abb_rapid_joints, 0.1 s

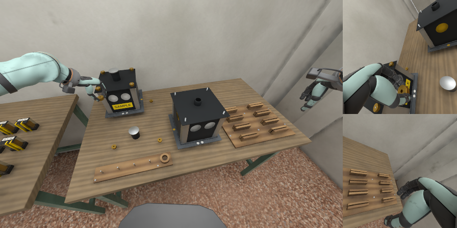R joints 83 106 -66 121 103 -94 103, 440 -421 1123, 0 0 -100, 82 -58 0, 50, tips 13 8 105, 18 70 105, 3 71 105. L joints 74 87 -67 100 114 -57 16, 533 326 1049, 0 0 -100, -86 50 0, 15, tips 13 -25 104, 17 -53 105, 3 -53 106. Torso joints 268. Base. Head 2 42. Camera 128 3 1394, 67 2 -74, 3 -100 0
T_ROB_R: MoveAbsJ [83.0,106.3,-66.2,121.3,102.6,-93.7,102.6], vmax, fine, tool0;
T_ROB_R: g_MoveTo 50.0;
T_ROB_R: Set_thumb [12.6,7.9,104.5];
T_ROB_R: Set_index [17.8,70.3,105.3];
T_ROB_R: Set_middle [3.2,70.7,105.3];
T_ROB_L: MoveAbsJ [74.5,87.2,-66.6,100.2,113.5,-57.3,15.5], vmax, fine, tool0;
T_ROB_L: g_MoveTo 15.5;
T_ROB_L: Set_thumb [13.1,-24.9,104.4];
T_ROB_L: Set_index [17.3,-52.6,104.6];
T_ROB_L: Set_middle [2.9,-53.2,105.6];
Set_torso [267.6];
Set_base [0.0,0.0,0.0];
Set_head [1.9,41.8];

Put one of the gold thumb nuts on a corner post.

T_ROB_R: MoveAbsJ [82.9,106.3,-66.3,121.2,102.5,-93.6,102.5], vmax, fine, tool0;
T_ROB_R: g_MoveTo 50.4;
T_ROB_R: Set_thumb [12.7,7.2,104.5];
T_ROB_R: Set_index [17.7,70.9,105.3];
T_ROB_R: Set_middle [3.2,70.9,105.4];
T_ROB_L: MoveAbsJ [75.3,86.7,-67.2,102.4,110.5,-57.2,20.4], vmax, fine, tool0;
T_ROB_L: g_MoveTo 0.4;
T_ROB_L: Set_thumb [12.8,-40.9,99.4];
T_ROB_L: Set_index [16.9,-43.7,101.8];
T_ROB_L: Set_middle [3.5,-45.3,102.6];
Set_head [2.0,41.8];
